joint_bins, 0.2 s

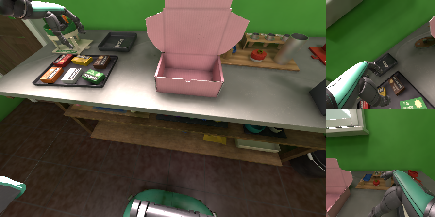R joints 70 113 -52 119 130 -26 18, 502 -364 216, 37 62 -69, 93 -25 27, 96, tips 15 -12 123, 23 106 124, 6 106 125, -10 40 66, -21 39 60. L joints 51 63 -8 93 69 -73 5, 606 427 150, 21 -11 -97, -97 7 -21, 68, tips 15 -5 124, 24 -88 126, 6 -88 125, -10 -40 66, -21 -39 60. Torso joints 169. Base. Head 10 41. Camera 176 15 362, 58 13 -80, 17 -98 -4

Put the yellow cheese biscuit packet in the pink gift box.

128 128 128 128 128 128 128 255 128 128 128 128 128 128 128 128 128 128 128 128 128 128 128 169 111 104 73 122 116 87 173 128 129 128 128 128 128 128 128 128 128 128 128 128 128 128 128 128 128 128 128 128
